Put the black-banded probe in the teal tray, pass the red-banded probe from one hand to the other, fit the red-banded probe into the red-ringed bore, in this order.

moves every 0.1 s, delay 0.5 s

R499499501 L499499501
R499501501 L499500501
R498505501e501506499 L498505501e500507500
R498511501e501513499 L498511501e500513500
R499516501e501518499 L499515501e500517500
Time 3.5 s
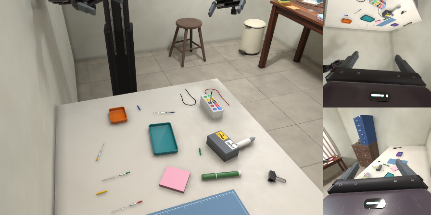C537 R454563474578511438437509423110e380581586 L561585525462526411586475456110e569495596

R499519501e500520500 L499519501e500521500
R499524501e500520501 L499524501e501526499
R499524501e500520501 L499524501e501525499
R499521501e500520500 L499520501e500522500
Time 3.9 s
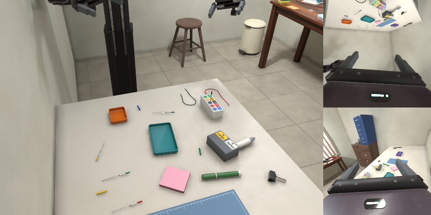C537 R454566474578511438437509423110e380583586 L561588525462526411586475456110e569498596

R498519501e501520499 L499518501e500520500
R498519501e501520500 L498519501e500521500
R499518501e501520499 L498518501e500520500
R499519501e500520499 L499518500e500520500
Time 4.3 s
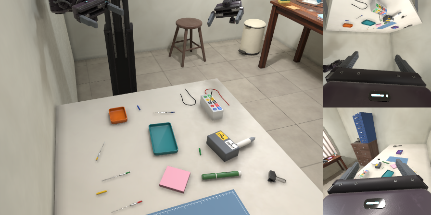C537 R454577474578511438437509423110e380592586 L561600525462526411586475456110e569508596

R499520501e500520500 L499519501e500521500
R499519501e501520499 L499518501e500520500
R499518501e501520499 L499518501e500520500
R498518501e501520499 L499519501e500521500
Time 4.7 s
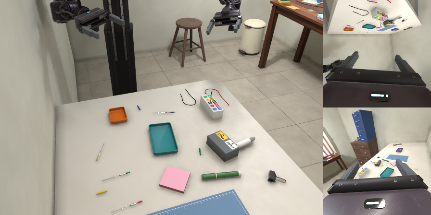C537 R454585474578511438437509423110e380601586 L561607525462525411586475456110e569517596

R498519501e501520499 L499519501e500521500
R499519501e500520499 L499519501e500521500
R499519501e500520499 L499518501e500520500
R499519501e501520499 L499518501e500520500
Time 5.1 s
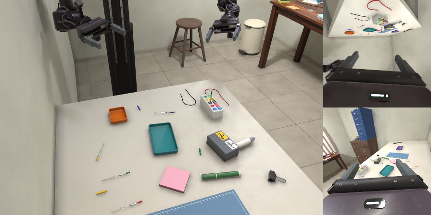C537 R454593474578511438437509423110e380610586 L561616525462526411586475456110e569526596

R499519501e501520499 L499519501e500520500
R499517501e501520499 L499517501e500519500
R499512501e501520497 L499512501e499514500
R498506501e501514497 L499506501e499508501
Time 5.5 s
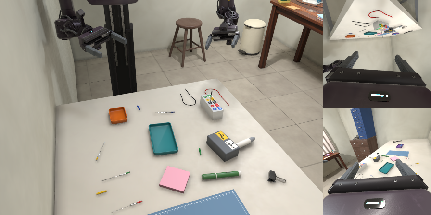C537 R454602474578511438437509423110e380619586 L561625525462526411586475456110e569535596

R498502501
hold
hold
hold
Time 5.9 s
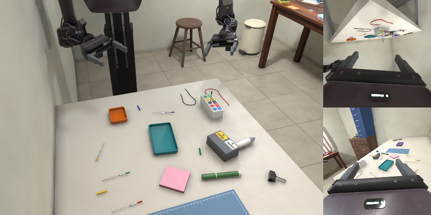C537 R454610474578511438437509423110e380627586 L561633525462526411586475456110e569542596

hold
L495499493501497501493
L492498483502493502476
L488496470504487504500
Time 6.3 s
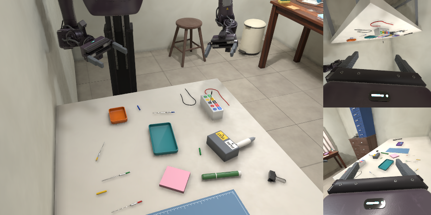C537 R454610474578511438437509423110e380629586 L561633525462526411586475456110e569543596

L484495460507482505460
L482495455508480506460
L481495454508479506460
L481496454508479506463
L482497455508480506469
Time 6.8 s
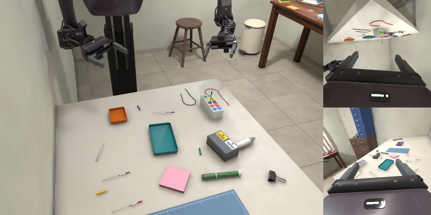C537 R454610474578511438437509423110e380629586 L558632517471527408592480465110e568541597

L483502455507481506500
L485507457506484505500
L489514463505488504500
L493519470503491502500
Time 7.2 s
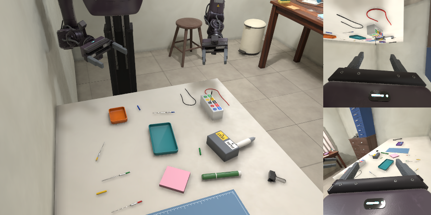C537 R454610474578511438437509423110e380629586 L550631496497537407599492494057e568542597

L496517481502495501500
L498512491
L499505498
L499501501
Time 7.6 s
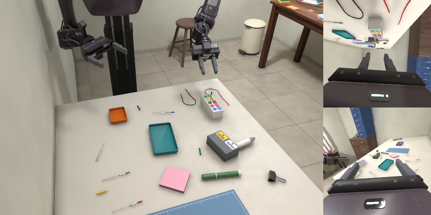C537 R454610474578511438437509423110e380629586 L545633479514545412599499515041e570559590

hold
hold
hold
hold
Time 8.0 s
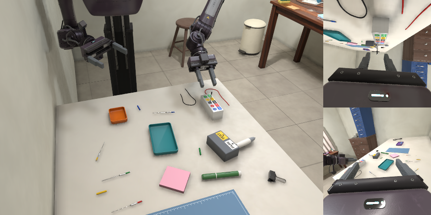C537 R454610474578511438437509423110e380629586 L544640471519547414598500522041e569568586

hold
L499498501
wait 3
L499500498499499500491
L500503494499499500478
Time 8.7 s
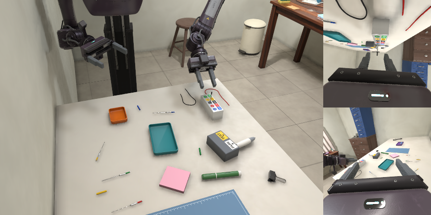C537 R454610474578511438437509423110e380629586 L544640471519547414598500522041e569568586

L501506490
L502506486500500500474
L502505486
L501505489500500500491
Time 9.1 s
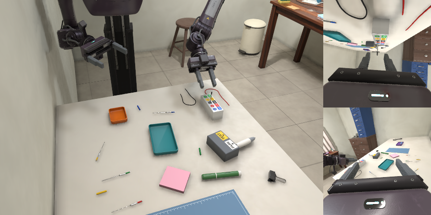C537 R454610474578511438437509423110e380629586 L544640470520547414597500522041e569568586

L500504493
L500502496
hold
hold
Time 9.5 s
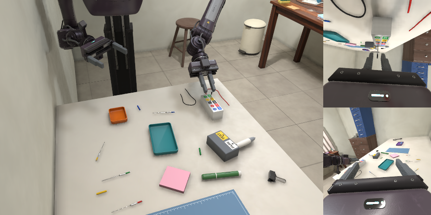C537 R454611474578511438437509423110e380629586 L545643465520547414597500522015e568573583

L500499501500500500487
hold
hold
hold
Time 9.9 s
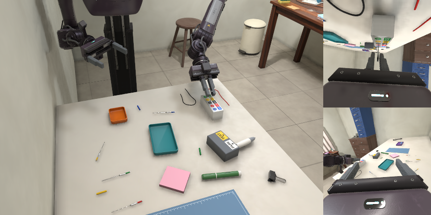C537 R454610474578511438437509423110e380629586 L545645462520547414597500522013e568575581

hold
hold
L499495501
L499490501
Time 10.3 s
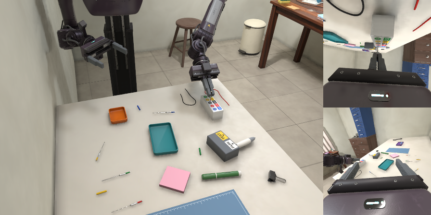C537 R454610474578511438437509423110e380629586 L545645462520547414597500522003e568575581

L499484501
L499479501
L499474500
L498473501
L499477501
L499483500
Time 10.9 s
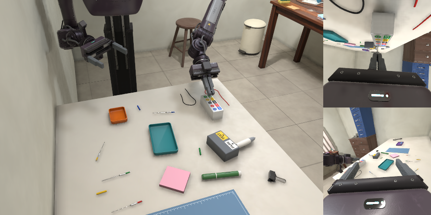C537 R454611474578511438437509423110e380629586 L546642462520547414597500522003e568573582

L499491500
hold
hold
L497499499500497503500
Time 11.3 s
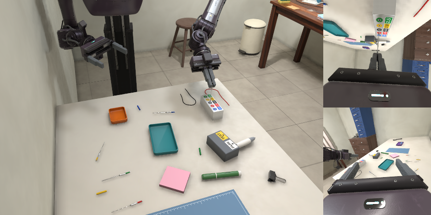C537 R454610474578511438437509423110e380629586 L545632463520547414597500523003e570567584

L494499497499493506500
L491499494499488511500
L488499492499484515500
L486499490500481517500
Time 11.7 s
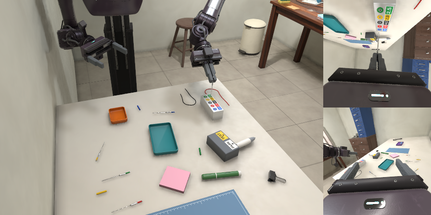C537 R454611474578511438437509423110e380629586 L546629462520547414597500522003e570566585

L485500490500480518500
L486499490499480518500e488526476
L485499491499480518500
L485500490499480518500
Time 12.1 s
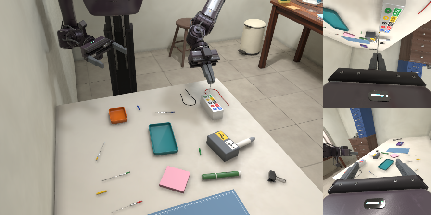C537 R454610474578511438437509423110e380629586 L542629459526550417591516539003e568572580

L484501490499480519500
L484500491499481519500
L485500491500481518500
L484500491500480518500
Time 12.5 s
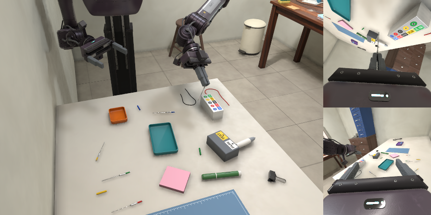C537 R454611474578511438437509423110e380629586 L537629455535556425571537560003e563584570

L483500491499480518500
L483500491499480518500
L483501491499480518500
L483504490499481518500
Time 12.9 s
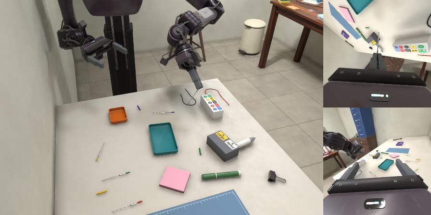C537 R454611474578511438437509423110e380629586 L531629450538566435537554576003e548602560

L483506490499481517500
L483508490499480517500
L483509490499480518500
L482509490499481518500
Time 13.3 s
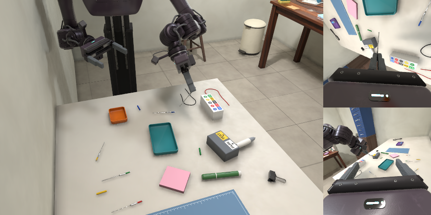C537 R454611474578511438437509423110e380629586 L524630446536576446496559581003e528613552

L482509490499481518500
L483509490498481518500
L483509490498481518500
L483509489499481518500
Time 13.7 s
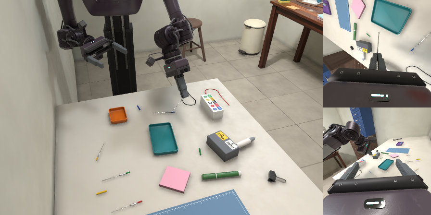C537 R454610474578511438437509423110e380629586 L517634441529585455456553573003e516615545

L482508489499481518500
L483508490499481517500
L484508491499482516500
L488505493499487512500
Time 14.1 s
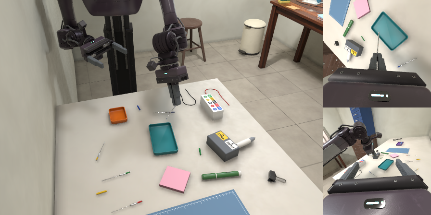C537 R454610474578511438437509423110e380629586 L509638436516590460424537554003e508614541

L492502495499492508500
L497501498499496504500
hold
hold
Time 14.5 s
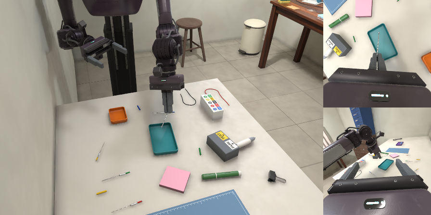C537 R454611474578511438437509423110e380629586 L501643431503593462405514528003e500613538

L500499501500500500500
L499500501
L499508501
L500517501
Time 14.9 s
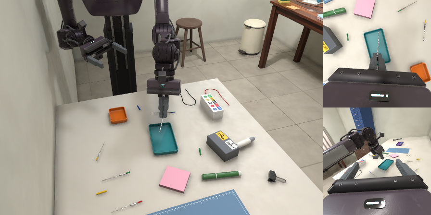C537 R454610474578511438437509423110e380629586 L499644428497592461402504517003e498613538

L501527500
L500532500
L500528501
L500520501
L500512501
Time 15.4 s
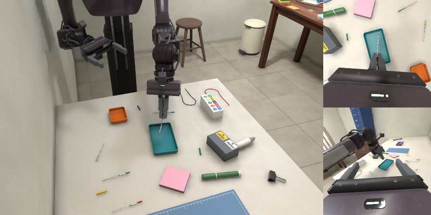C537 R454610474578511438437509423110e380629586 L498647428497592461402504517003e499613538

L500506501500500500511
hold
hold
hold
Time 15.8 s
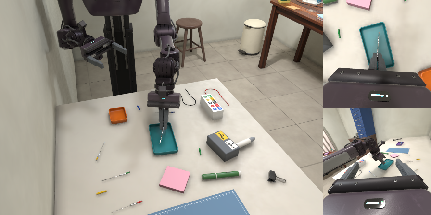C537 R454611474578511438437509423110e380629586 L499660428497592461402504517003e501614539

hold
hold
hold
hold
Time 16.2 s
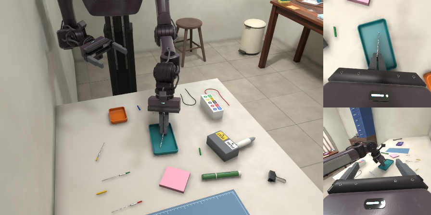C537 R454610474578511438437509423110e380629586 L499662428497592461402504517005e501614539

L499495501
L499489502
L500480502
L500472503500500500503
L500464504
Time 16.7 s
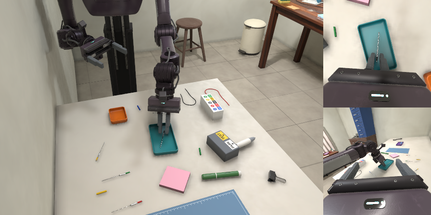C537 R454610474578511438437509423110e380629586 L499662428497592461402504517014e501614539

L501461506
L500460507
L500463507
L500473505
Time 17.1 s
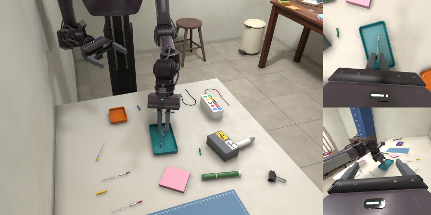C537 R454610474578511438437509423110e380629586 L499656428497592461402504517014e500614539

L500483503
L500491502
hold
hold
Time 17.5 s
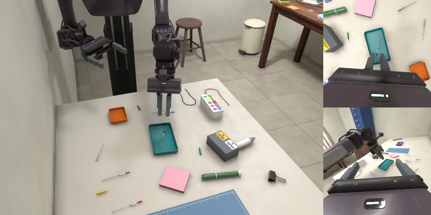C537 R454610474578511438437509423110e380629586 L499639430497592461402504517017e497613538

hold
hold
B500501499
B498505497
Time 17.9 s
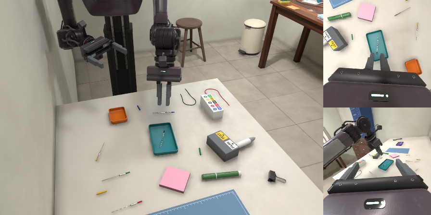C537 R454610474578511438437509423110e380629586 L499633431497592461402504517017e496612537

B496510494
B494516491
B492522488
B490527485
B489532482
B487537479
